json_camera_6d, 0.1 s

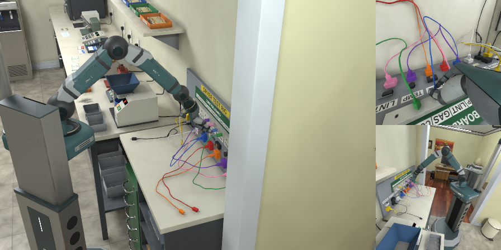R 107 23 1875, 84 54 1, -24 36 90, 2, tips 25 40 122, 15 68 125, 7 45 63. Base. Camera 2007, 0 -87 -50
{"arm": {"position": [0.107, 0.023, 1.875], "rotation": [-0.488, 0.758, -0.432, -0.241, 0.359, 0.902], "gripper": 0.002, "thumb": [0.025, 0.040, 0.122], "index": [0.015, 0.068, 0.125], "middle": [0.007, 0.045, 0.063]}, "base": [0.000, 0.000, 0.000]}

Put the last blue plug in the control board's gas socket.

{"arm": {"position": [0.102, 0.024, 1.875], "rotation": [-0.480, 0.765, -0.429, -0.230, 0.362, 0.903], "gripper": 0.004, "thumb": [0.022, 0.035, 0.123], "index": [0.015, 0.066, 0.125], "middle": [0.007, 0.044, 0.066]}, "base": [0.000, 0.000, 0.000]}
